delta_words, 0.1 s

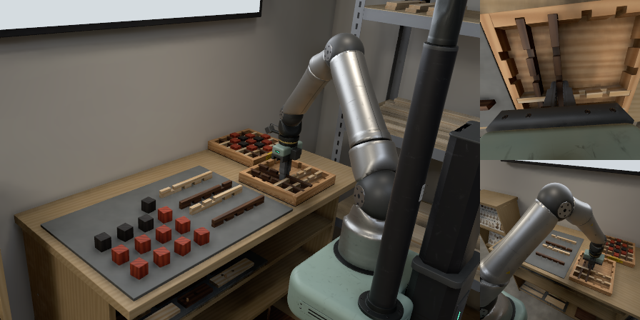R 197 696 1464, 0 100 0, 66 0 75, 11. Camera 1530, 3 40 91, 100 -6 0

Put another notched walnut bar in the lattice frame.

R down 4 tipaway 0 close 11
